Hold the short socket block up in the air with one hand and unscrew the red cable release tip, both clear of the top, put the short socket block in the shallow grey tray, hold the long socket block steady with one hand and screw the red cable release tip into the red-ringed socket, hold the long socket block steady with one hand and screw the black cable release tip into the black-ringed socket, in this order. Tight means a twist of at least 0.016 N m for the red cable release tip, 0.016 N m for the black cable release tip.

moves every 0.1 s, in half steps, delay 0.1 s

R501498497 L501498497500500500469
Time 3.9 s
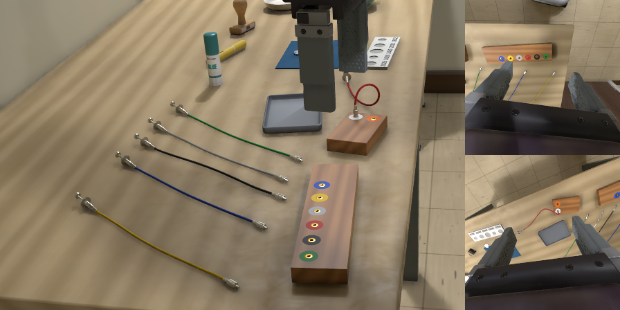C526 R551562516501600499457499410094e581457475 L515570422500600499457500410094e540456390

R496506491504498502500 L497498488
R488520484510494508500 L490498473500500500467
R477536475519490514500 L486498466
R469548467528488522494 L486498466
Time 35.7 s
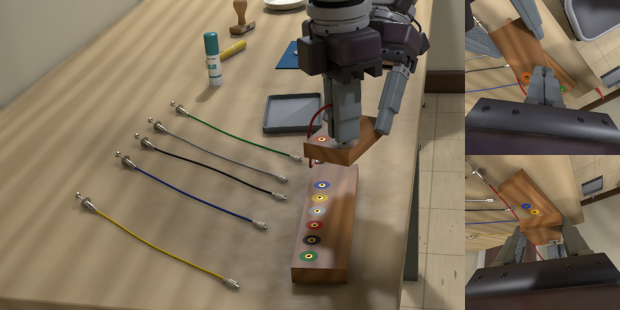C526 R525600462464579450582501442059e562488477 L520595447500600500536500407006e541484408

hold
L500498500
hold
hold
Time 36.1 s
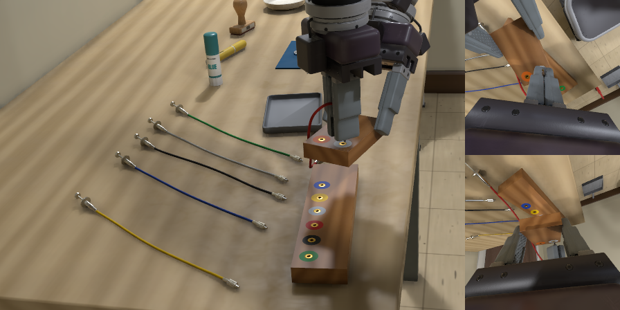C526 R525600462464579450582501442059e562488477 L519595447500600500536500407006e541484408

hold
hold
hold
hold
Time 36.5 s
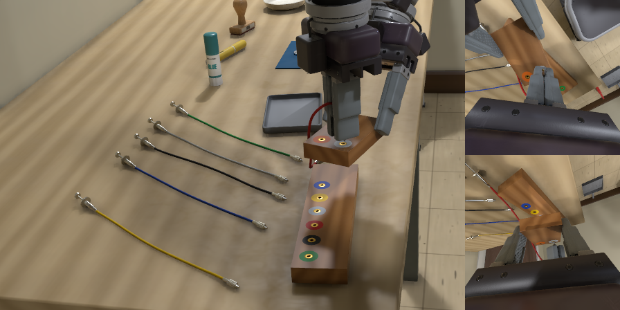C526 R525600462464579450582501442059e562488477 L520595447500600500536500407006e541484408

hold
hold
hold
hold
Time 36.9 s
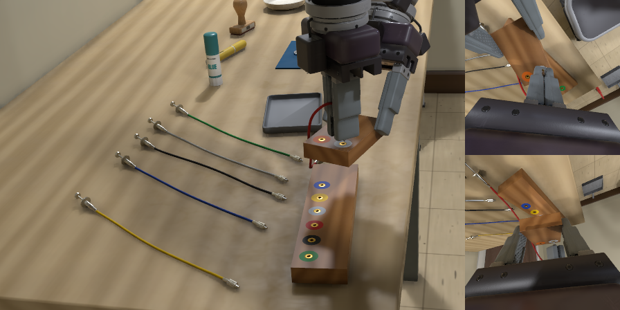C526 R525600462464579450582501442059e562488477 L519595447500600500536500407006e541484408

L501486497
R503498501 L502476496
R514494515500506500500 L502480496
R524492530501516502500
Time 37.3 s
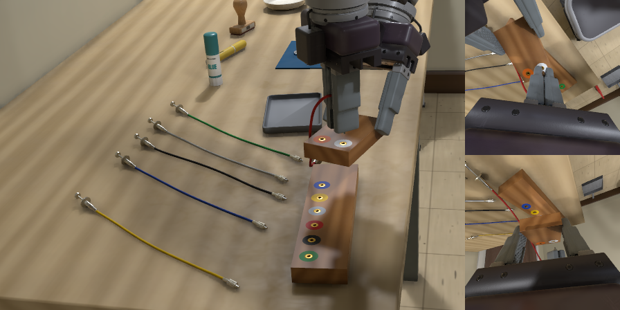C526 R526600463464579450581500442059e562488477 L520592447500600500536500407006e541482407

R526490540502530506500
R524492544505542511500
R518494543506554517500
R511496543510562522500
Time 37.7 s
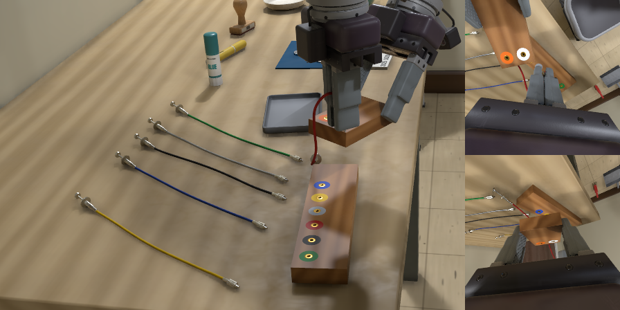C526 R530598472448577463564506423059e569486482 L520592447500600500536500407006e541481407

R504498543513564525500
R498500544516562525500 L500500496501504502500
R490502544516562525500 L492508491501518502500
R486504545517564527500 L485518484500538500500
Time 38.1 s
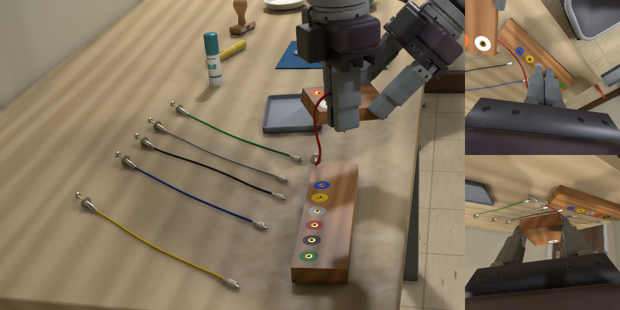C526 R530599481426567499521522405059e576490480 L519592447500600500533500406006e541481407

R480504546517564527500 L475532476500562500500
R476504544515564526500 L468540468499580503500
R473506543511564524500 L466542465499586503500
R473506543504566521500 L467540467501582502500
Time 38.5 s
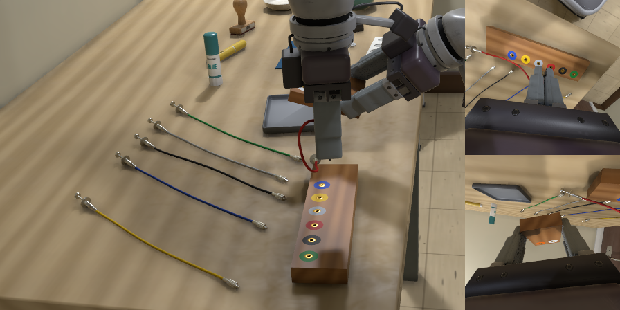C526 R526601492425551541471530409059e569501471 L514600442500600500485500401006e537486406

R472506542495568518500 L477530475501564502500
R473504539487568513500 L485520484501542502500
R474504538482566509500 L494508490498522501500
R473504536477566508500
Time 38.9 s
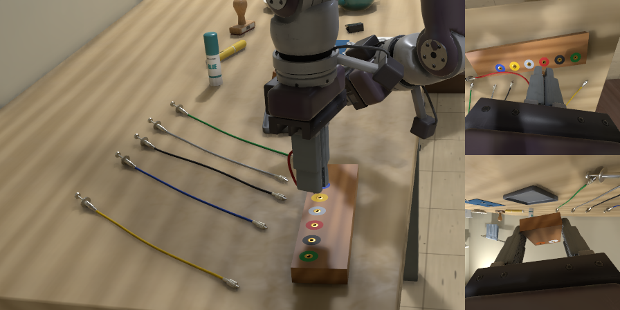C526 R521603502448547572428522434059e558507458 L509606437500600500446500416006e533491404

R475502535471564507500
R474502533468562506500 L502498499
R474504533467560507500
R472504534467558507500
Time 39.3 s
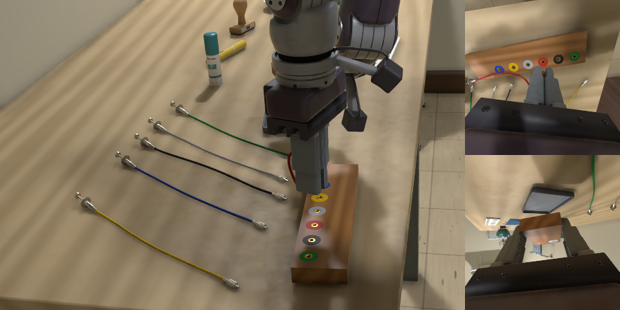C526 R516604511483561577405509472059e550505455 L509606437499600500445500416006e533491404

R474502533469550508500
R478502528472542508500
R485502521481530507500
R490500514489518505500
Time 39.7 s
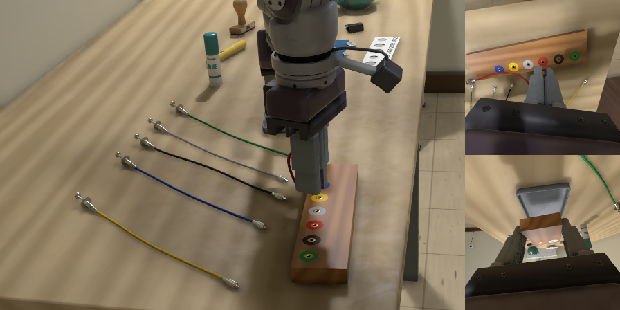C526 R510606518505576564400502506059e546506461 L509606437499600500445500416006e533491404

R494498506495508503500
hold
hold
hold
L501498497
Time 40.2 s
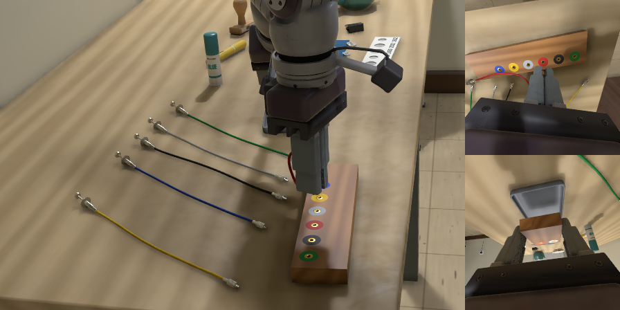C526 R509606519507579561401500511059e546508463 L509606437500600500445500416006e533491404

R503496498
L500498496
hold
hold
hold
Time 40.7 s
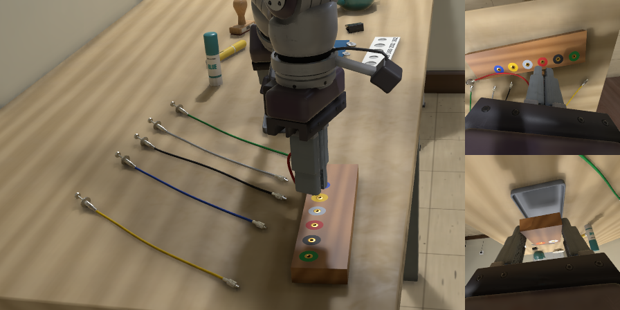C526 R509606519507579561401500511059e546508463 L509606437500600500445500416006e533491404

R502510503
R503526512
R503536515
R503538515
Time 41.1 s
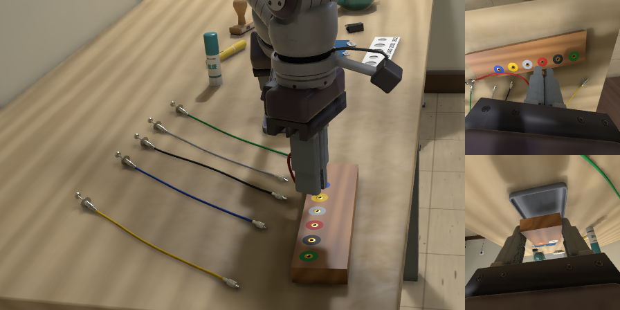C526 R510610521508579561401501512059e546511464 L509606437499600500445500416006e533491404

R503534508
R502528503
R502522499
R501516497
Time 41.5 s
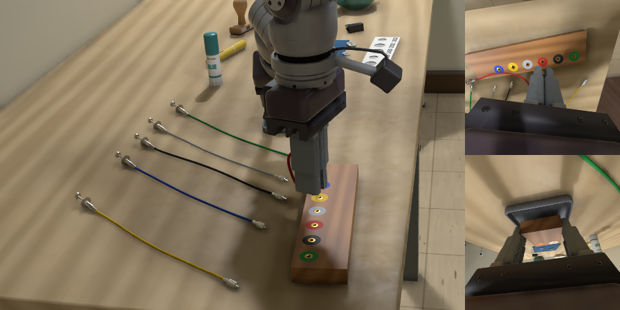C526 R510618524507579561401501512059e548521465 L509606437499600500445500416006e533491404

R501508497
hold
hold
R503498498500500500510
R503498498500500500503
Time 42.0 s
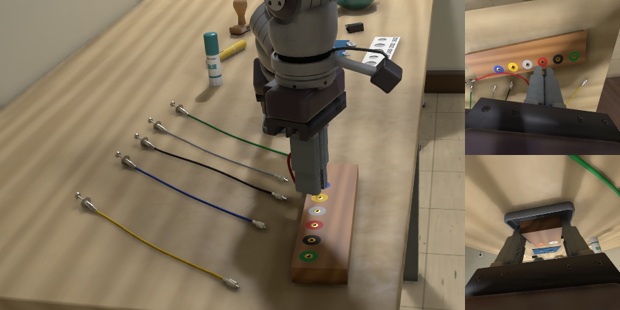C526 R510620523507579561401500511059e548524465 L509606437500600500445500416006e533491404

R502494499
R501478497
R502460496501498502500
R504452483503488501500
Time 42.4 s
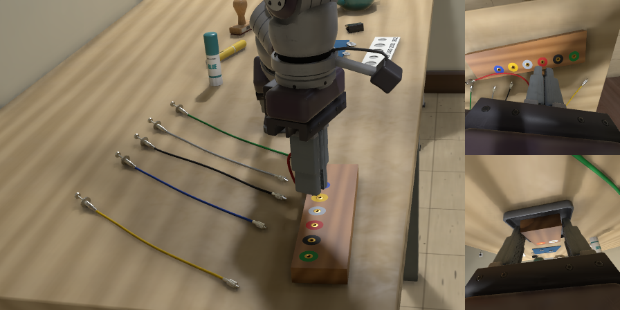C526 R510618524507579561401500511062e548522465 L509606437500600500445500416006e533491404

R506454472504476500500
R508462464504460500500
R509472459506446498500
R508476457507438500500
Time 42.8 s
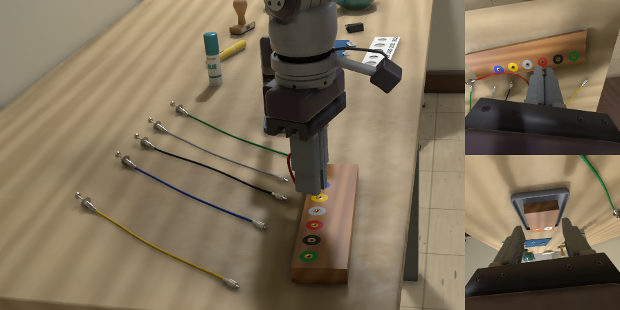C526 R510609519495577563400499493062e548507464 L509606437500600500445500416006e533491404

R509478459506434501500
R508480461504432502500
R510482463504432502509
R508484464504434502500e560488512
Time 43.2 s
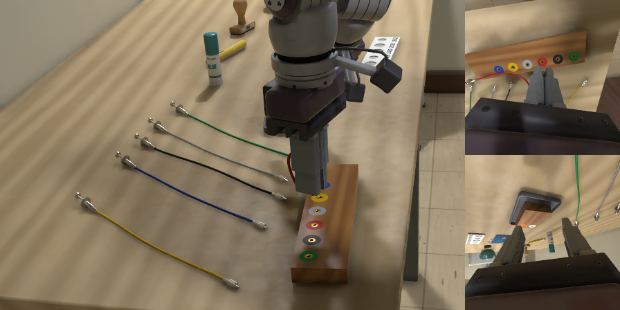C526 R512605511465574557415500448062e557498463 L509606437500600500445500416006e533491404

R506486465504434502513e555490519
R506488465501432502500
R506488465501432502500
R508492464500432500500
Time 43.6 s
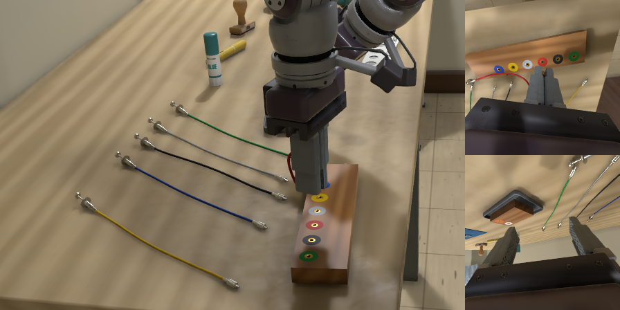C526 R513602503441573535449501414085e568495466 L509606437500600500445500416006e533491404

R505492463500432500500
R505496463499432498500
R508496464498430497500
R508498464500432496500
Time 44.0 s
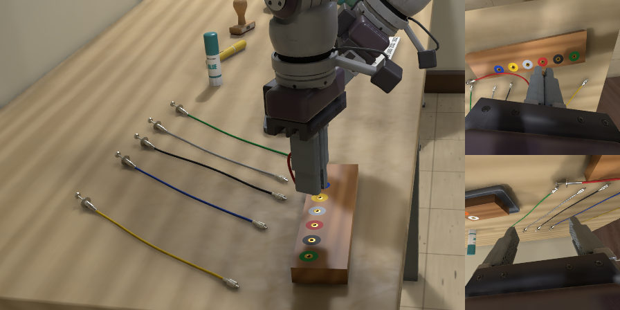C526 R515601496432573503497501400085e572494476 L509606437499600500445500416006e533491404

R508500464501432494500
R507504462503432493500
R508506461503432493500
R508508461505434492500
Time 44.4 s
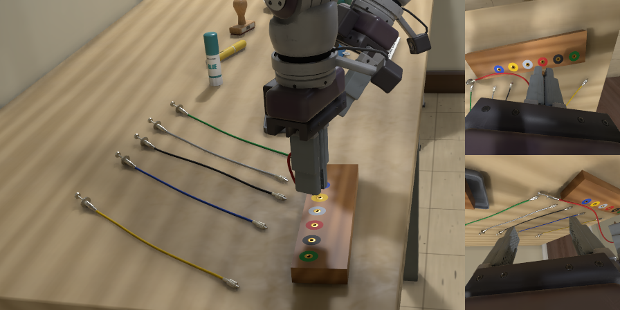C526 R516601488442576471546501411085e570495482 L509606437499600500445500416006e533491404

R507508460507434493500
R506510458507434493500
R508510457510436494500
R509510459508444495500
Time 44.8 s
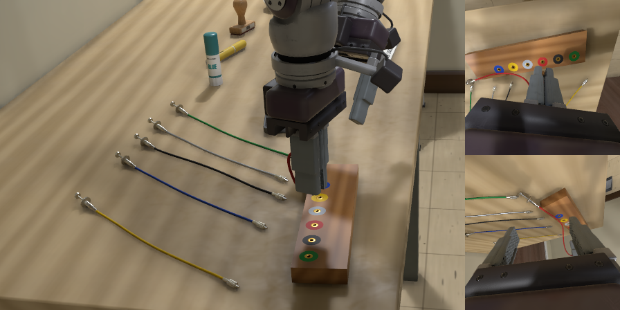C526 R518604480466580451582500443085e564498482 L509606437499600500445499416006e533491404

R507508462507454496500
R506508472506466498500
R504504481504478500500
R504502488
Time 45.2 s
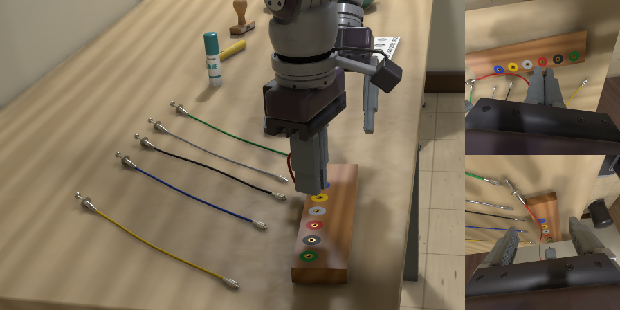C526 R519606473486583447597500476085e558501478 L509606437500600500445500416006e533491404

R501498494
R501498497500500500500
hold
R500500496500500500496
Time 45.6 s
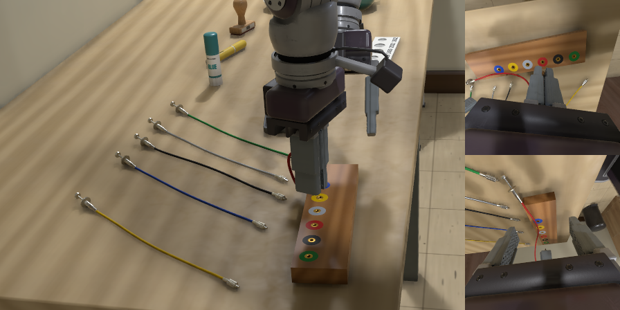C526 R520606472489584447598500480085e558501477 L509606437499600500445500416006e533491404

R498514489
R496530483500500500495
R497544481
R498548482
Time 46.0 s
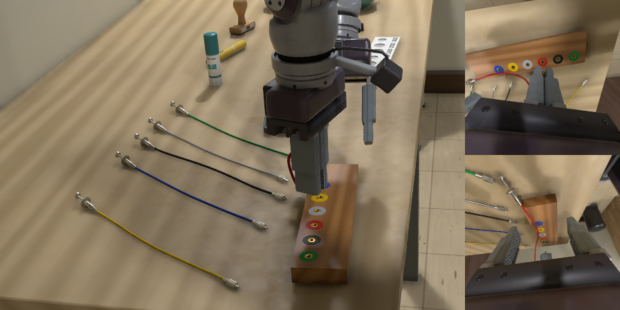C526 R519610470489584446598500480078e557505476 L509606437499600500445500416006e533491404

R500542488
R500532496
R501518497
hold
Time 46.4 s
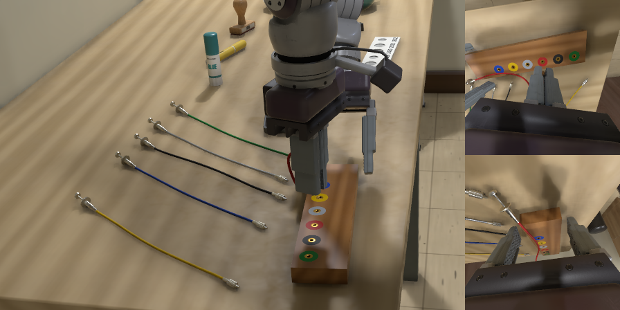C526 R519619468489584446598500480078e556513475 L509606437499600500445500416006e533491404

hold
R502498499501500502468
R502498499
hold
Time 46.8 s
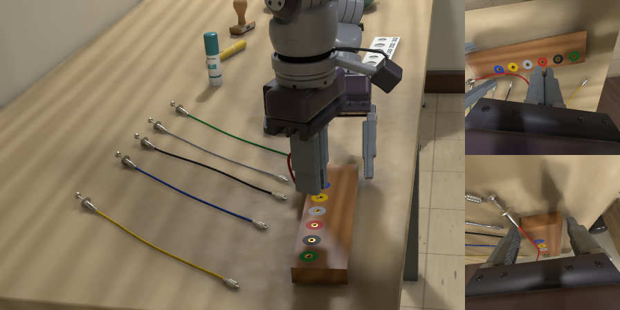C526 R519620468489584446598500480070e556514475 L509606437500600500445500416006e533491404

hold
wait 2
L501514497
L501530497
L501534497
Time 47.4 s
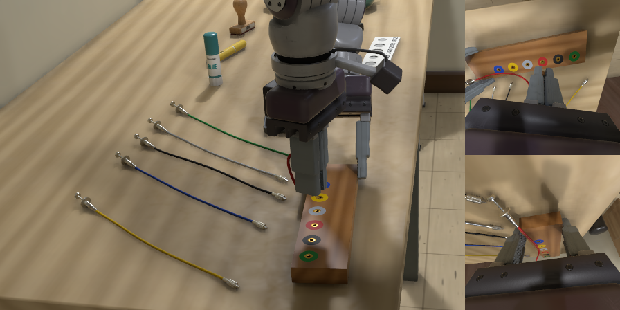C526 R519620468489584447598500480060e556514475 L509607437500600500445499416006e532492404

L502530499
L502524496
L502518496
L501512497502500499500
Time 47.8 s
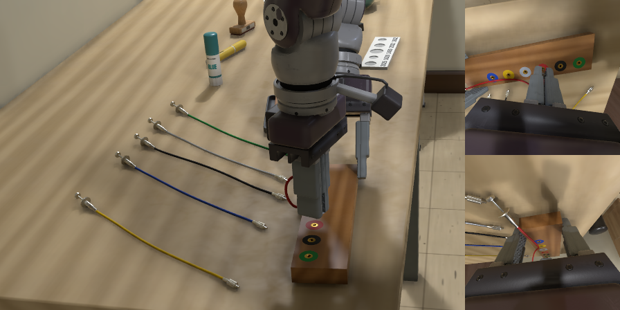C526 R519620468489584446598500480060e556514475 L509614437500600500445499416006e532499405

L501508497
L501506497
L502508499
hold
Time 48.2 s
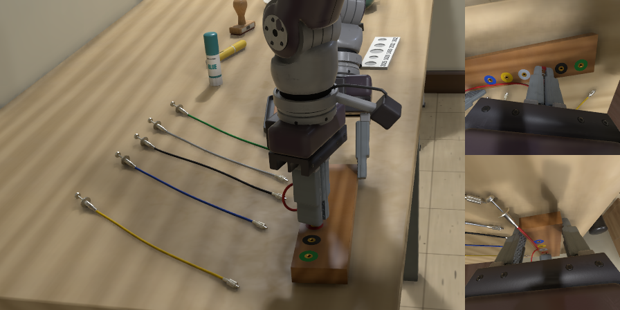C526 R519620468489584446598500480060e556514475 L509616437500600500445500416006e532501405

hold
hold
L502508496
hold
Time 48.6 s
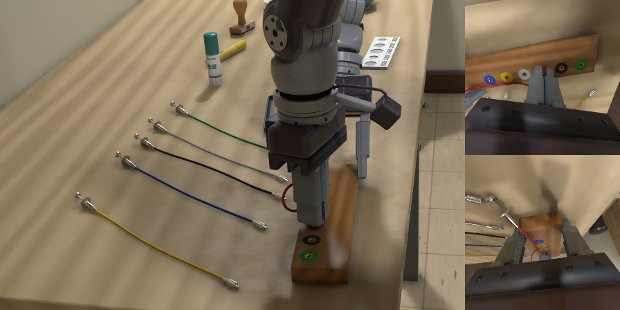C526 R519620468489584447598500480060e556514475 L509616437500600500445500416006e532501405

hold
hold
hold
hold
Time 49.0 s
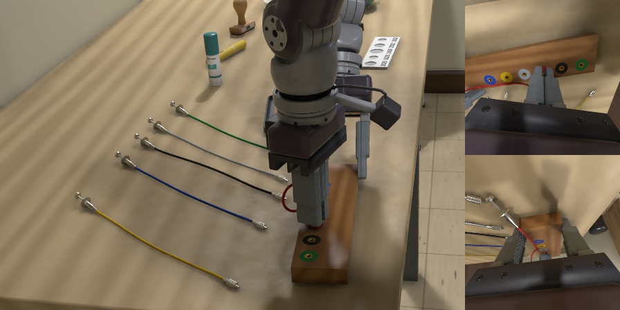C526 R519620468489584447598500480060e556514475 L509616437500600500445500416006e531501405

hold
hold
L502500496
L502496496
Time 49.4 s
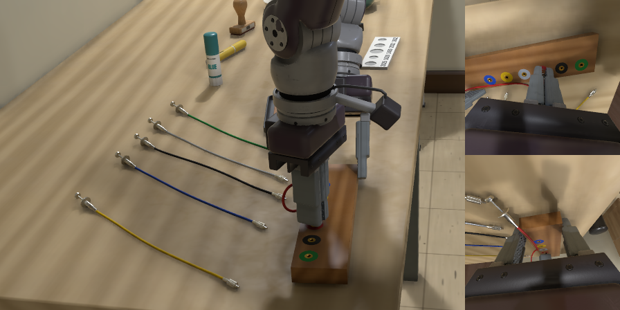C526 R519620468489584447598500480060e556514475 L509616437500600500445500416006e531501405

L499494498
L497492502
L497494502
hold
